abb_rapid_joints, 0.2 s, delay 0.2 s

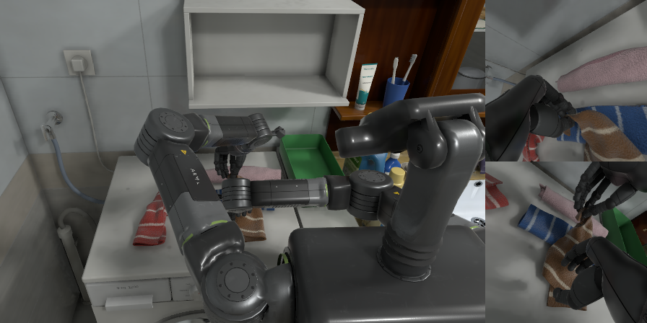R joints 79 -19 -91 72 37 -96 99, 446 208 55, 5 1 -100, 99 -16 5, 39, tips 14 19 125, 21 74 126, 4 73 126, -13 74 122, -28 76 109. L joints 111 26 -122 84 73 -73 87, 592 210 106, -11 11 -99, -88 -48 5, 0, tips 13 -36 125, 22 -51 126, 4 -50 126, -12 -47 122, -28 -49 110. Torso joints 292. Base. Camera -301 249 786, 81 -7 -58, -6 -100 3
T_ROB_R: MoveAbsJ [79.1,-19.2,-90.8,72.2,37.3,-95.7,99.3], vmax, fine, tool0;
T_ROB_R: g_MoveTo 39.0;
T_ROB_R: Set_thumb [14.3,19.4,124.5];
T_ROB_R: Set_index [21.2,73.7,125.8];
T_ROB_R: Set_middle [4.0,73.2,125.9];
T_ROB_R: Set_ring [-12.6,74.0,121.9];
T_ROB_R: Set_little [-27.5,75.8,109.1];
T_ROB_L: MoveAbsJ [110.8,26.2,-121.9,83.5,73.2,-73.2,86.6], vmax, fine, tool0;
T_ROB_L: g_MoveTo 0.0;
T_ROB_L: Set_thumb [12.5,-36.1,125.0];
T_ROB_L: Set_index [22.1,-50.6,125.8];
T_ROB_L: Set_middle [3.9,-50.1,125.9];
T_ROB_L: Set_ring [-12.3,-46.7,121.9];
T_ROB_L: Set_little [-27.8,-48.5,109.5];
Set_torso [292.0];
Set_base [0.0,0.0,0.0];

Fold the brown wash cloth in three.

T_ROB_R: MoveAbsJ [79.0,-20.4,-90.6,70.3,37.3,-96.0,99.5], vmax, fine, tool0;
T_ROB_R: g_MoveTo 37.9;
T_ROB_R: Set_thumb [15.2,20.5,124.4];
T_ROB_R: Set_index [20.6,73.5,125.2];
T_ROB_R: Set_middle [4.1,73.2,124.9];
T_ROB_R: Set_ring [-12.6,74.1,121.9];
T_ROB_R: Set_little [-27.5,76.2,109.1];
T_ROB_L: MoveAbsJ [110.6,26.9,-122.2,85.6,72.3,-73.4,88.3], vmax, fine, tool0;
T_ROB_L: Set_thumb [18.4,-65.7,112.6];
T_ROB_L: Set_index [19.0,-34.6,118.5];
T_ROB_L: Set_middle [4.7,-41.4,121.3];
T_ROB_L: Set_ring [-12.3,-47.4,121.9];
T_ROB_L: Set_little [-27.8,-49.3,109.5];
Set_base [0.1,-0.1,0.0];
